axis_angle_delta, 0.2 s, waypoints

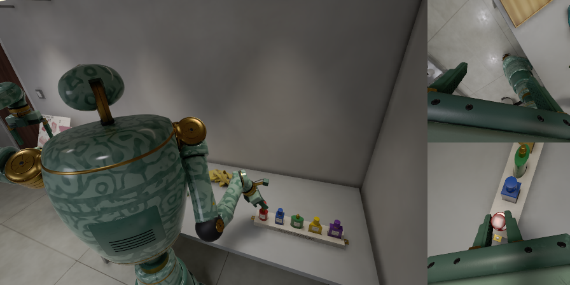R 23 -539 117, -9 -54 -84, -98 19 -2, 22. L 430 390 504, 0 0 -100, 0 -100 0, 110. Base. Camera -648 -137 899, 84 -23 -49, -31 -95 -8

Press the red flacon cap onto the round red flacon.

right position: 0.2 -0.1 -0.4; rotation: -0.50 0.86 0.00 1.0; gripper: 0.0
